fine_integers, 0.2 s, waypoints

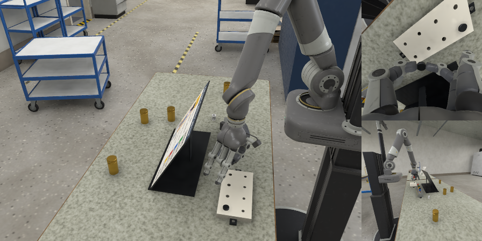R 331 268 102, 1 0 -100, 53 85 1, 17, tips 0 -22 158, 30 103 173, 0 18 160, -30 100 174. Base. Camera 232 1167 854, 26 -80 -54, -95 -30 -2
33143,26775,10206,8569,30160,93,1724,0,-2227,15770,3034,10335,17320,0,1828,15969,-3034,9978,17407,0,0,0

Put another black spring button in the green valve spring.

33650,22275,12895,7919,30379,-30,255,0,-1787,15582,3034,10776,17011,0,1162,15695,-3034,9478,17607,-3,-3,0
